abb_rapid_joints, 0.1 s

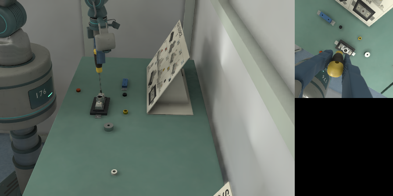R joints -15 12 132 0 36 153, 396 99 1033, 0 0 -100, 67 -74 0, 32. Torso joints 246. Camera 1051 -894 1601, -35 77 -53, 90 43 3
MoveAbsJ [-15.1,11.9,131.8,0.2,36.0,152.9], vmax, fine, tool0;
g_MoveTo 31.7;
Set_torso [246.0];

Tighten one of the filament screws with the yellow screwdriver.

MoveAbsJ [-15.0,11.9,132.3,0.2,35.7,162.1], vmax, fine, tool0;
g_MoveTo 0.0;
